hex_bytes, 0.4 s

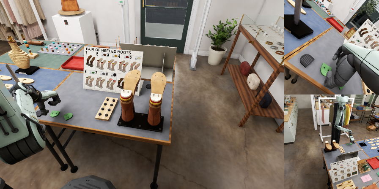R -532 663 643, 1 100 0, 13 0 99, 31, tips 22 22 129, 22 91 131, 8 53 90, -13 49 79. Base. Camera 714, 0 65 76, 100 -1 0

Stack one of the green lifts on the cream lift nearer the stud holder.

8297DB87E81780B7D3BB8800800800800800800800800800800800800800800800
